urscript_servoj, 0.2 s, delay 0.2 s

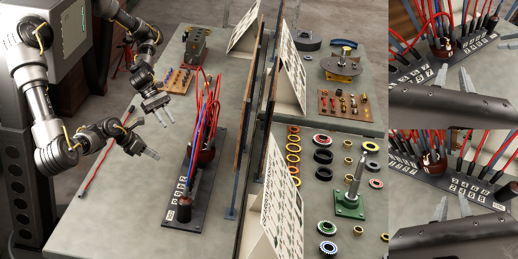R joints 40 42 -99 120 35 -58 31, 476 -144 132, 74 28 -61, 51 -83 23, 26. L joints 43 35 -94 119 14 -55 41, 478 56 152, 67 -46 -59, -67 -72 -19, 28. Torso joints 877. Base. Camera 810 -1589 1219, -11 83 -55, 98 18 7
servoj([0.7032, 0.7272, -1.7313, 2.1009, 0.6160, -1.0170, 0.5400]) # right
rq_move(194) # right
servoj([0.7504, 0.6151, -1.6321, 2.0700, 0.2527, -0.9646, 0.7187]) # left
rq_move(190) # left
set_torso([0.877])
set_base([0.000, 0.000, 0.0000])

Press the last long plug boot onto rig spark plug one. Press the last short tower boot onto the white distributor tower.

servoj([1.1248, 0.7663, -1.9804, 2.2584, -0.4015, -1.0935, 1.3943]) # right
servoj([1.0185, 0.7279, -1.7454, 2.2379, -0.5727, -0.9859, 1.3470]) # left
set_base([0.000, 0.000, 0.0001])
